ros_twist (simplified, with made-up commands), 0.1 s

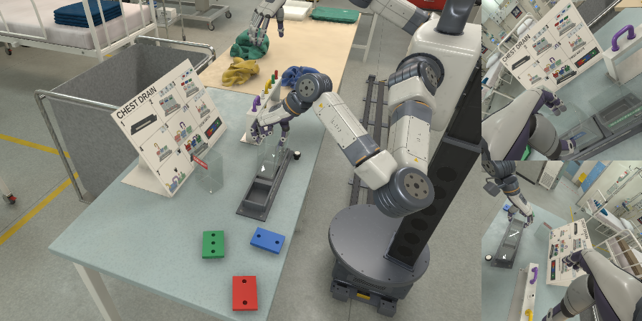R 539 210 351, 0 0 -100, 16 99 0, 96, tips 15 -12 123, 21 106 124, 4 106 125, -13 107 122, -28 104 102. L 359 477 161, 0 0 -100, -96 -28 0, 51, tips 15 -12 124, 24 -77 125, 6 -78 125, -10 -43 56, -22 -42 51. Camera -31 1167 724, 45 -63 -63, -81 -59 0

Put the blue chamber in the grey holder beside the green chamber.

right_twist: {linear: {x: 0.000, y: 0.000, z: 0.000}, angular: {x: 0.00, y: 0.00, z: 0.00}}
right_gripper: {position: 0.096}
right_thumb: {thumb_x: 0.000, thumb_y: 0.000, thumb_z: 0.000}
right_index: {index_x: 0.000, index_y: 0.000, index_z: 0.000}
right_middle: {middle_x: 0.000, middle_y: 0.000, middle_z: 0.000}
right_ring: {ring_x: 0.000, ring_y: 0.000, ring_z: 0.000}
right_little: {little_x: 0.000, little_y: 0.000, little_z: 0.000}
left_twist: {linear: {x: 0.004, y: 0.001, z: -0.002}, angular: {x: 0.00, y: 0.00, z: 0.00}}
left_gripper: {position: 0.036}
left_thumb: {thumb_x: 0.000, thumb_y: 0.000, thumb_z: 0.000}
left_index: {index_x: 0.000, index_y: 0.000, index_z: 0.000}
left_middle: {middle_x: 0.000, middle_y: 0.000, middle_z: 0.000}
left_ring: {ring_x: 0.000, ring_y: 0.000, ring_z: 0.000}
left_little: {little_x: 0.000, little_y: 0.000, little_z: 0.000}
